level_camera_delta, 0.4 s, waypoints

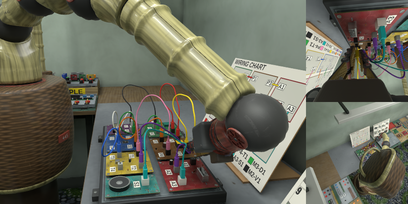R 108 266 566, -14 53 84, -99 -2 -15, 11. Base. Camera 1160, 0 26 97, 100 -1 0

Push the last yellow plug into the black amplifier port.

R501510500497501500497 B500500500
